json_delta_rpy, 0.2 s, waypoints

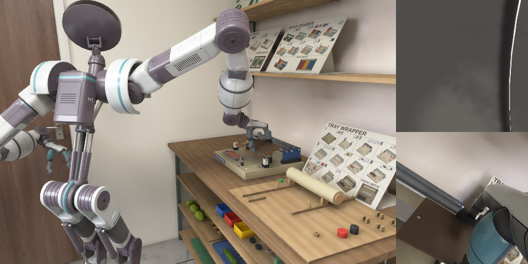R 373 -732 985, 18 -27 -95, 55 -77 32, 56, tips 21 5 153, 21 109 154, 9 55 79. L 154 340 844, -37 -28 -89, -25 95 -19, 93, tips 21 -1 153, 30 -115 154, 6 -115 154. Base. Camera -1045 -810 1397, 93 27 -24, 28 -96 -2

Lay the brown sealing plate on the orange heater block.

{"right": {"position": {"x": 49.8, "y": 32.3, "z": 0.0}, "rotation": {"roll": -0.2, "pitch": -0.5, "yaw": 0.4}, "grip": 0.35, "thumb": {"thumb_x": 1.5, "thumb_y": 31.7, "thumb_z": -2.1}, "index": {"index_x": 3.1, "index_y": -31.6, "index_z": -3.0}, "middle": {"middle_x": 0.0, "middle_y": 0.0, "middle_z": -0.1}}, "left": {"position": {"x": 0.0, "y": 0.0, "z": 0.3}, "rotation": {"roll": -0.1, "pitch": -0.1, "yaw": 0.1}, "thumb": {"thumb_x": 0.2, "thumb_y": -0.3, "thumb_z": -0.4}, "index": {"index_x": -0.1, "index_y": 0.3, "index_z": -0.3}, "middle": {"middle_x": 0.0, "middle_y": -0.2, "middle_z": 0.0}}}
